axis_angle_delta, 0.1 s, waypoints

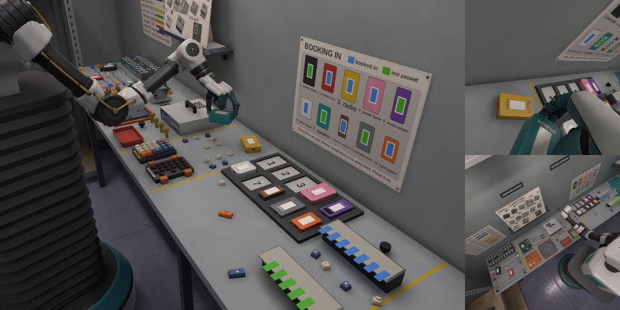R 527 -409 133, 0 1 -100, 41 -91 -1, 72, tips 15 4 124, 24 91 126, 6 91 125, -10 42 56, -22 41 51. Base. Camera -305 -1259 634, 63 60 -49, 69 -72 1

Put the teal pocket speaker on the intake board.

position: 0.1 0.0 -0.1; rotation: -0.55 0.09 -0.83 0.5; gripper: 5.8; thumb: 0.2 3.5 -0.5; index: -0.1 -1.8 0.0; middle: 0.0 -1.8 -0.2; ring: 0.0 -0.1 0.1; little: 0.0 0.0 0.0
base: -0.7 -1.6 -2.5
